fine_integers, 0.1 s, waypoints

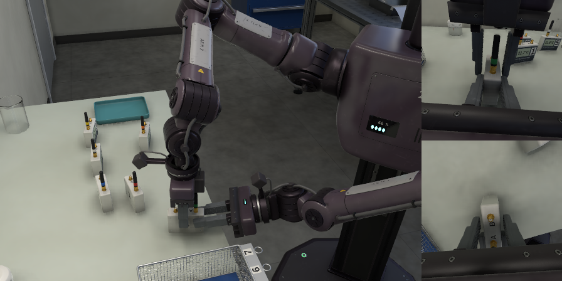R 448 -364 45, 0 -1 -100, -87 -50 0, 36. L 431 -335 38, 49 -85 -20, -87 -50 0, 24. Camera 1002 8 692, -73 -40 -56, -49 87 1
44837,-36365,4451,27185,-15689,84,3636,43125,-33468,3794,17692,-10203,14338,2442

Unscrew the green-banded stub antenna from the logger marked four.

44830,-36374,6451,27174,-15687,-11,3636,43042,-33424,3864,17840,-10250,14301,0
